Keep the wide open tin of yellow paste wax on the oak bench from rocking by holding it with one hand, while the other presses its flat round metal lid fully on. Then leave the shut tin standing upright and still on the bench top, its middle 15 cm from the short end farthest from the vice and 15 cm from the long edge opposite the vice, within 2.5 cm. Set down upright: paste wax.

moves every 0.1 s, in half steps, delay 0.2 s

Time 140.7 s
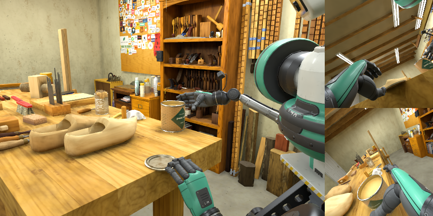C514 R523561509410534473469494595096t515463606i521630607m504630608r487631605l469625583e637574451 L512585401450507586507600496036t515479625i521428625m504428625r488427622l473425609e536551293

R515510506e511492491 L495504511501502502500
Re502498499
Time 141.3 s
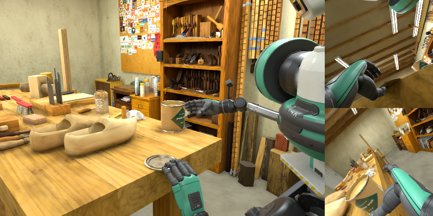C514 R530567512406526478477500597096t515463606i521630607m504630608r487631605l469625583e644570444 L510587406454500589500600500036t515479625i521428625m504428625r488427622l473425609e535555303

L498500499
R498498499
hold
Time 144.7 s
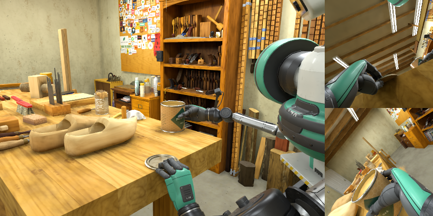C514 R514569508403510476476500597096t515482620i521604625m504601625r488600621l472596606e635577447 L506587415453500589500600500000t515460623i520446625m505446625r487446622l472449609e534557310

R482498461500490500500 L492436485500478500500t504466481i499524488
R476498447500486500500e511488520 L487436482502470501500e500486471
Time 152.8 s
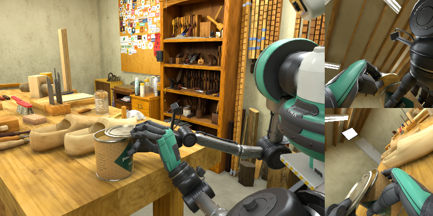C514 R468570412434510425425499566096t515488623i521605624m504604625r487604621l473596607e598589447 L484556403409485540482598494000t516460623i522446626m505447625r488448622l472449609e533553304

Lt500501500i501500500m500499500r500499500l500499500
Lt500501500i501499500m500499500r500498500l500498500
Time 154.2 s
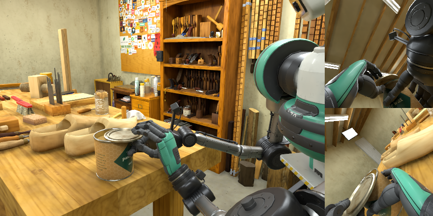C514 R468570412434510425425499566096t515488623i521605624m504604625r487604621l472596607e597590447 L485558403409486540482598493024t515473625i521434625m505433626r488434621l472431609e533553305

L524480488492494464500t501489497i500503499m500503499r500502500e507486469
L511474497494494465500t500499500i500499500m501500500
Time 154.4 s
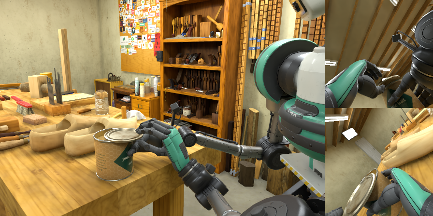C514 R468570412434510425425499566096t515488623i521605624m504604625r487604621l472596607e597590447 L489556401407501538496599490022t515472624i521435625m504435625r488434621l472433609e534553300

L502472501491494466500t500496499i500503500m500501500
L498470501491494466500t501492498i500505499m500503499
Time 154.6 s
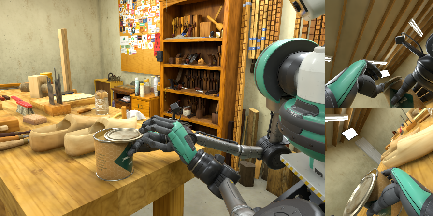C514 R468570412434510425425499566096t515488623i521605624m504604625r487604621l472596607e597590447 L491555399408515535510599487015t516466623i521436625m504436625r488436621l472434609e535551296

L498470501492494464500t501488496i500508498m500504499e490480499
L495472503492494464500t499506502i500499501m500500501e486478504
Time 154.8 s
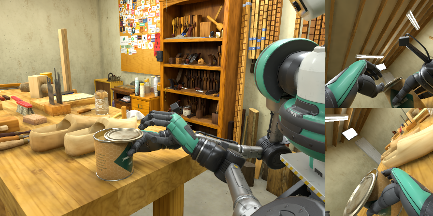C514 R468570412434510425425499566096t515488623i521605624m504604625r487604621l472596607e598589447 L491552400410528533523596483015t515466623i521436625m504436625r488436621l472434609e535550295

L493474504492494464500m500498501e485480510
L488478505492494464500t499511503e483480514
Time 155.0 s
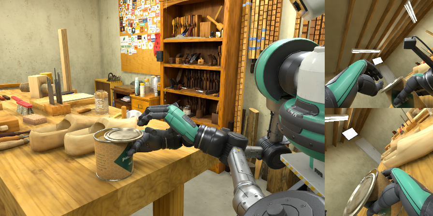C514 R468570412434510425425499566096t515488623i521605624m504604625r487604621l472596607e597589447 L491549400414541530537591481003t516458621i521442624m504439624r488436621l472434609e534548295

L484480506492494464500e482478518
L479484508492494464500
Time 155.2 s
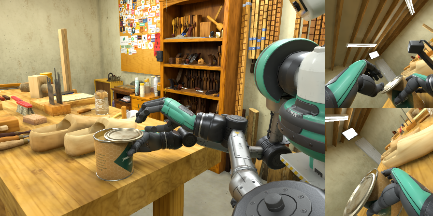C514 R468570412434510425425499566096t515488623i521605624m504604625r487604621l472596607e597589447 L490547400419553526549585479015t515468624i521438626m504437625r488436621l472434609e532546296

L474488509492494464500
L468494509492494464500
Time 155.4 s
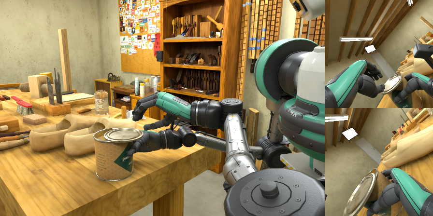C514 R468570412434510425425499566096t515488623i521605624m504604625r487604621l472596607e597589447 L488546401427564523560577478018t515469624i521437626m504437625r488436621l472434609e530543298

L463498512492494464500
L461498514492494464500e482476534
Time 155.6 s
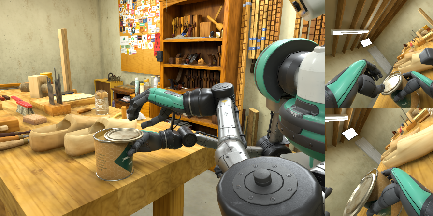C514 R468570412434510425425499566096t515488623i521605624m504604625r487604621l472596607e598589447 L486545402436574519571567477018t515470624i521437626m504437625r488436621l472434609e529541301

L461498512494494465500e484474535
L461498512493494467500
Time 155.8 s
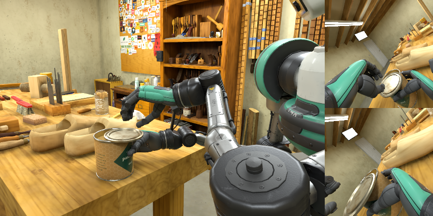C514 R468570412434510425425499566096t515488623i521605624m504604625r487604621l472596607e597589447 L482546403446583515580556476018t515470624i521437626m504436625r488436621l472434609e527540304

L461500514491494466500
L461504514492494464500
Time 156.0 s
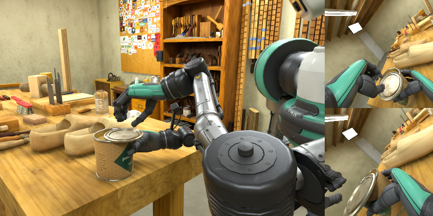C514 R468570412434510425425499566096t515488623i521605624m504604625r487604621l472596607e597590447 L478546404458590511587544477018t515470624i521437626m504436625r488436621l472434609e525537308

L463508512493496467500
L472518509493496473500
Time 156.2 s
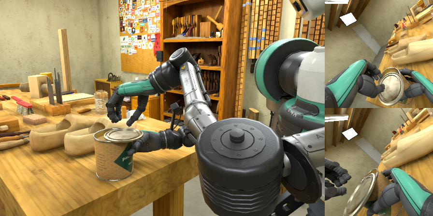C514 R468570412434510425425499566096t515488623i521605624m504604625r487604621l472596607e598589447 L474546406470595507592531477018t515470624i521437626m504436625r488436621l472434609e523535313

L484526506495496480500
Rt500518504i500494502m500493501r501498501 L491518502499498489500
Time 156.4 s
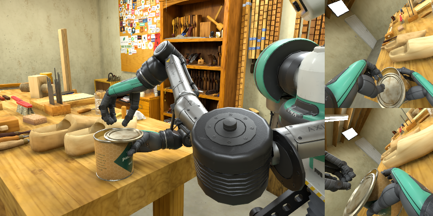C514 R468570412434510425425499566096t515488623i521605624m504604625r487604621l472596607e598589447 L471548407482598504596518478018t515470624i521437626m504436625r488436621l472434609e523533319

hold
hold
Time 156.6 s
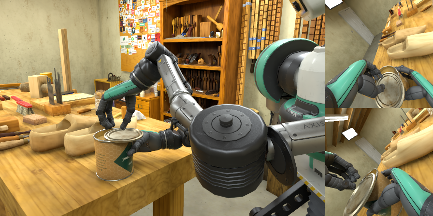C514 R468570412434510425425499566096t515488623i521605624m504604625r487604621l472596607e598589447 L470551407489599502597511479018t515470624i521437626m504436625r488436621l472434609e522532322

hold
L500502500
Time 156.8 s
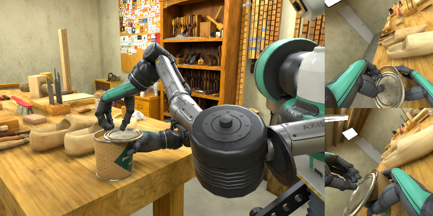C514 R468570412434510425425499566096t515489623i521606624m504604625r488604622l472596607e598589447 L470551407489599503597511479018t515470624i521437626m504436625r488436621l472434609e522533322

L500506500
L500512500
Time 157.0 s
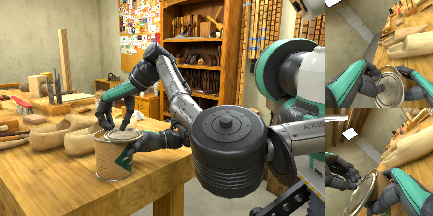C514 R468570412434510425425499566096t515489623i521606624m504604625r488604622l472596607e598590447 L470551407489599503597511479018t515470624i521437626m504436625r488436621l472434609e522533322

L500512500
L498512499
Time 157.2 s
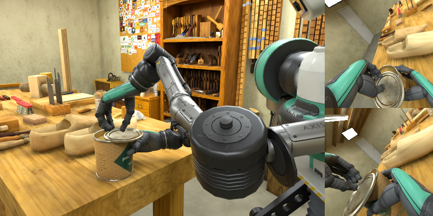C514 R468570412434510425425499566096t515489623i521606624m504604625r488604622l472596607e598590447 L470552407489599503597511479018t515470624i521437626m504436625r488436621l472434609e522533322

L496510501
L491508502
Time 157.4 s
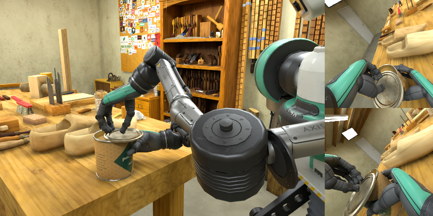C514 R468570412434510425425499566096t515489623i521606624m504604625r488604622l472596607e598590447 L470553407489599503597511479018t515470624i521437626m504436625r488436621l472434609e523534322

Rm500492500r500499500 L481506507
L472506511
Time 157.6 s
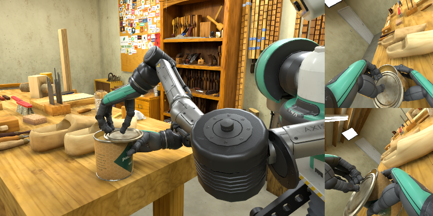C514 R468570412434510425425499566096t515489623i521606624m504604625r488604622l472596606e597589447 L469553407489599503597511479019t515470624i521437626m504436625r488436621l472434609e523534322

L469504512t501498500
L472504511
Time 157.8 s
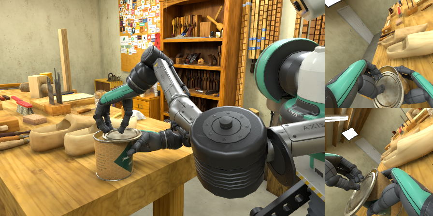C514 R468570412434510425425499566096t515489623i521606624m504604625r488604622l472596606e597589447 L467553408489599503597511479020t514471624i521437626m504436625r488436621l472434609e523533323

L479502508t501497500
L484502506
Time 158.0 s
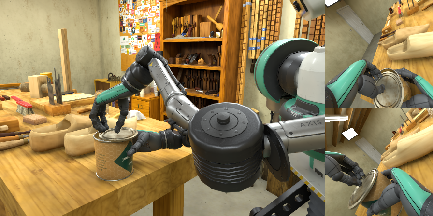C514 R468570412434510425425499566096t515489623i521606624m504604625r488605621l472596606e597590447 L464553410490599503597511479020t514471625i521437626m504436625r488436621l472434609e522533325

L489502503t501497500
L493502502t501498500
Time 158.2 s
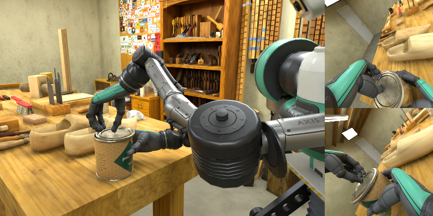C514 R468570412434510425425499566096t515489623i521606624m504604625r488605621l472596607e598590447 L463553410490599503597511479019t515471625i521437626m504436625r488436621l472434609e522532327

hold
hold
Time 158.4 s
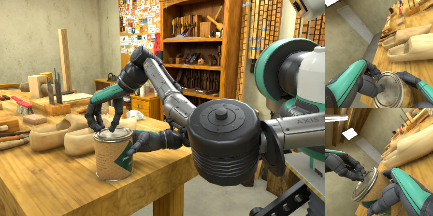C514 R468570412434510425425499566096t515489623i521606624m504604625r488605621l472596607e598590447 L461553411489599503597511479018t515469625i521437626m504436625r488436621l472434609e522532327

hold
L500506500
L498512501
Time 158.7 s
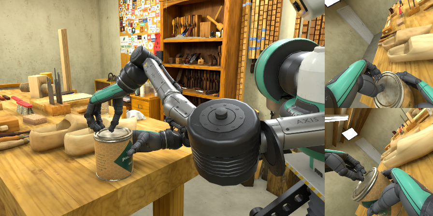C514 R468570412434510425425499566096t515489623i521606624m504604625r488605621l472596607e598590447 L461553411489599503597511479017t515469625i521437626m504436625r488436621l472434609e522532328

L498518501t501500499
L496522501
L496524499
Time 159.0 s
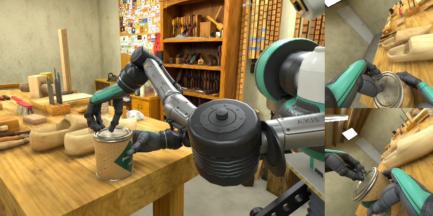C514 R468570412434510425425499566096t515489623i521606624m504604625r488605621l472596606e597589447 L461553411489599503597511479017t515469625i521437626m504436625r488436621l472434609e522532328

Rt501516504i500492503m500491501l500499500 L496526501t502501501
hold
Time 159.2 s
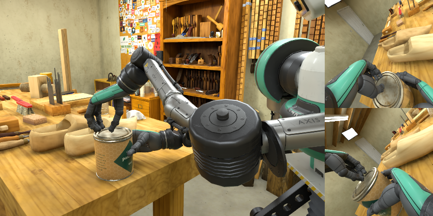C514 R468570412434510425425499566096t515490624i521606624m504604625r488605621l472596606e597589447 L461553411489599503597511479017t514468623i521437626m504436625r488436621l472434609e522532328

L494526500
L494528500t503502502
hold
Lt504502502
Lt504503502
hold
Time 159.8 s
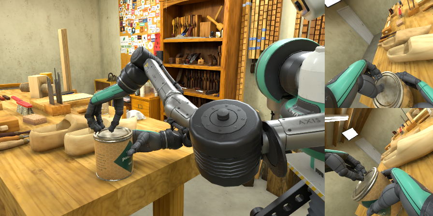C514 R468570412434510425425499566096t515489623i521606624m504604625r488605621l473595607e597589447 L461553411489599503597511479016t514468624i521437626m504436625r488436621l472434609e522532328

hold
Lt505504501
Rt499516504l499501500 L494510498
L494474498
L490446485t504509501i500495500m500495500r500496500l501495500
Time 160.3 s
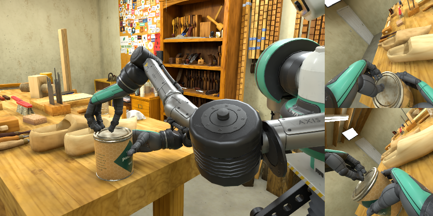C514 R468570412434510425425499566096t515489623i521606624m504604625r488605621l473595607e597589447 L461553411489599503597511479017t514468624i521437626m504436625r488436621l472434609e522532328

L484436454t499511500i500489500m500490500r500490500l501490500
Re496496513 L485456446t497514499i500485499m500485500r500488500l500486500
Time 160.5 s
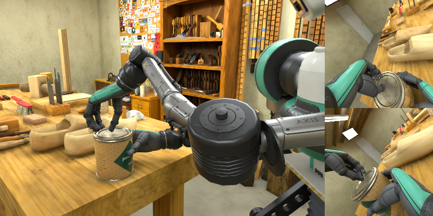C514 R468570412434510425425499566096t515488623i521606624m504604625r488605621l472596607e597590447 L461551410490599503597510479019t518471625i521437626m504436625r488436621l472434609e522531328

Re493492538 L490480470t497515499i500483500m500483500r500487501l500485500
Re489488553 L497496495t498516499i500482500m500482500r500485501l500483499
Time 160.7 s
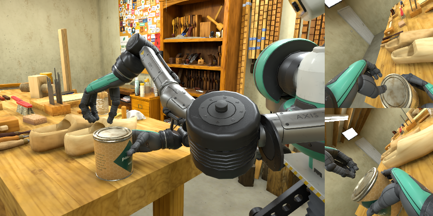C514 R468570412434510425425499566096t515489623i521606624m504604625r488604621l472596607e597590447 L459544406489599502597511479029t519476625i521432626m504432625r488432621l473430609e522528326

Re486484556 Lt499517500i500482500m500482500r500482500l500484497
R499500502e486480556 Lt499518500i500482500m500482500r500482499l500485495
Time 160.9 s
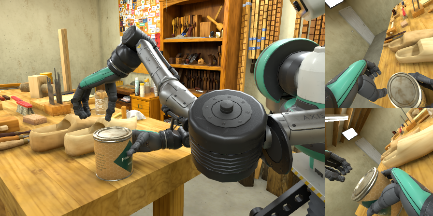C514 R468570412434510425425499566096t515489623i521606624m504604625r488605621l472596607e597589451 L458542402489599503597511479043t517483625i521425625m504424625r488425621l472422610e521528323

Re483476558 Lt500517499i500485499m500483500r500484499l500488494
Re481474557 Li500491498m500489500l500492496
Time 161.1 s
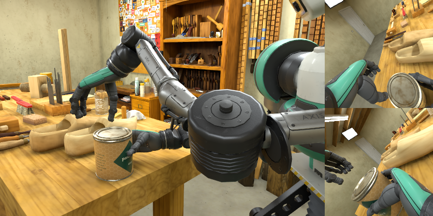C514 R468570412434510425425500566096t515489623i521606624m504604625r488605621l472596607e595587457 L458542402489599503597511479070t515495625i521410626m504410625r488413622l472408608e521528323

Re477472556 Lr500493500l499494497
R498500501e481478542 L492496479r500495500l499496498
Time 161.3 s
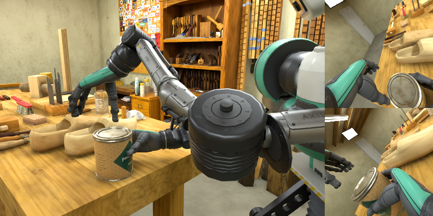C514 R468570412434510425425499566096t515489623i521606624m504604625r488605621l472596607e594585463 L458542402489599503597511479094t515507624i521398625m504399626r488402622l472401605e521527323

R494500505501504498500e487492515 L479488438i500499500
R486500506501508498500e491506489 L469484408
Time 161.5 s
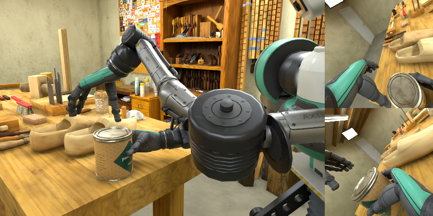C514 R468570412434510425425500566096t515489623i521606624m504604625r488605621l472596607e591582469 L458542402489599503597511479096t515511623i521396625m504394626r488398622l473398604e522528323

R477500506500512500500e489514472 L465484398
R464502508500520500500e482520455 L472486423
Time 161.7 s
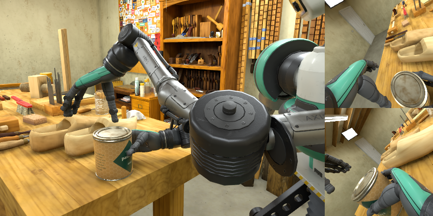C514 R467570412434510426426500567096t515488623i521606624m504604625r488604621l472596607e590581471 L456540397489599502597512479096t515512623i521394624m504394626r488394622l472396602e522528319

R454502509500526500500e471526435 L487494465
R444500505500528500500
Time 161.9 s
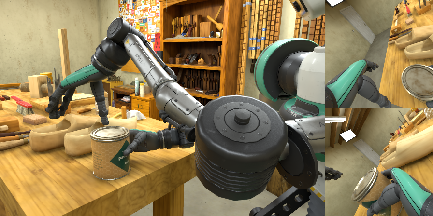C514 R465570413430511429428500570096t514488623i521606624m504604625r488604621l472596607e589582468 L452539385489599503597512479096t516512623i521394624m504394626r488393622l472395602e522528312

R439500495500530500500e453522409
R439502480501530498500e442510421
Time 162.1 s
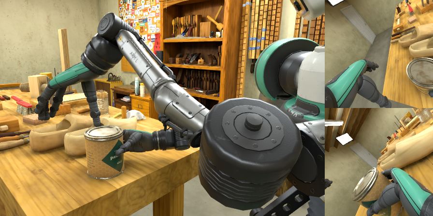C514 R460570414424510436435499576096t515488623i521606624m504604625r488604621l472596607e586585461 L450538381489599503597512479096t515512623i521394624m504394626r488393622l472395602e523528309

R445500467501530498500e434496439
R454500466500528500500e436488456
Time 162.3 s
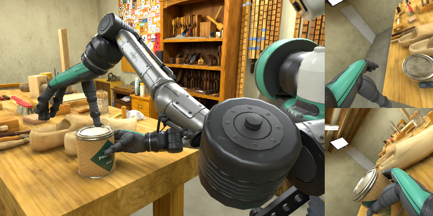C514 R454570415419510442442499581096t515488623i521606624m504604625r488604621l472596607e581587452 L450538381489599503597511479096t515512623i521394624m504394626r488393622l472395602e523528309

R463500469498522499500e447486462
R476500474498514499500
